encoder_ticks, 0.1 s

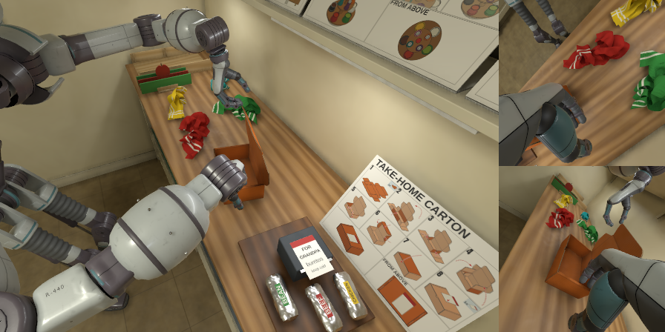R joints 95 51 -69 97 100 -59 -53, 760 -151 1000, 25 6 -97, 4 100 7, 68, tips 21 14 154, 30 102 154, 6 102 155. L joints 112 48 -75 103 81 -93 -111, 783 236 1120, 76 13 -64, 60 24 76, 34, tips 21 -30 153, 30 -85 154, 6 -85 154. Torso joints 462. Base. Camera 748 -696 1659, 5 71 -70, 100 -6 2
3134,2624,1259,3155,3190,1379,1440,68,21,14,154,30,102,154,6,102,155,3322,2592,1192,3216,2965,994,780,34,21,-30,153,30,-85,154,6,-85,154,462,0,0,2048

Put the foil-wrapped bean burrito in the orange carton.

3122,2680,1270,3160,3203,1380,1452,72,21,13,154,30,104,154,6,104,155,3320,2592,1191,3216,2964,994,780,34,21,-30,153,30,-85,154,6,-85,154,463,0,0,2048
